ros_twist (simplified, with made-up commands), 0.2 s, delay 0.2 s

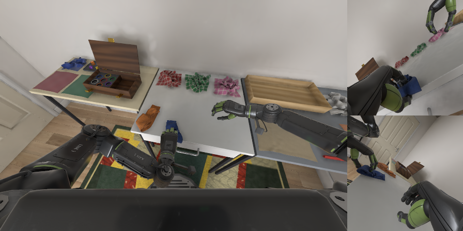R 446 -233 851, 21 44 -87, 39 78 49, 24, tips 15 27 124, 21 66 125, 4 67 125, -13 67 122, -27 68 110. L 346 -3 792, 54 -6 -84, -83 10 -55, 23, tips 15 -32 123, 21 -69 126, 4 -71 125, -12 -64 122, -27 -65 110. Base. Head 0 55. Camera 94 -2 1361, 57 0 -82, 0 -100 0

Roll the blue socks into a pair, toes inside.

right_twist: {linear: {x: 0.000, y: 0.000, z: 0.000}, angular: {x: 0.00, y: 0.00, z: 0.00}}
right_gripper: {position: 0.024}
right_thumb: {thumb_x: 0.000, thumb_y: 0.000, thumb_z: 0.000}
right_index: {index_x: 0.000, index_y: 0.000, index_z: 0.000}
right_middle: {middle_x: 0.000, middle_y: 0.000, middle_z: 0.000}
right_ring: {ring_x: 0.000, ring_y: 0.000, ring_z: 0.000}
right_little: {little_x: 0.000, little_y: 0.000, little_z: 0.000}
left_twist: {linear: {x: -0.004, y: 0.001, z: 0.005}, angular: {x: 0.00, y: -0.08, z: 0.00}}
left_gripper: {position: 0.002}
left_thumb: {thumb_x: 0.000, thumb_y: -0.008, thumb_z: -0.001}
left_index: {index_x: 0.000, index_y: 0.008, index_z: -0.001}
left_middle: {middle_x: 0.000, middle_y: 0.000, middle_z: 0.000}
left_ring: {ring_x: 0.000, ring_y: 0.000, ring_z: 0.000}
left_little: {little_x: 0.000, little_y: 0.000, little_z: 0.000}
cmd_vel: {linear: {x: 0.000, y: 0.000}, angular: {z: 0.00}}
head: {pan: 0.00, tilt: 0.00}
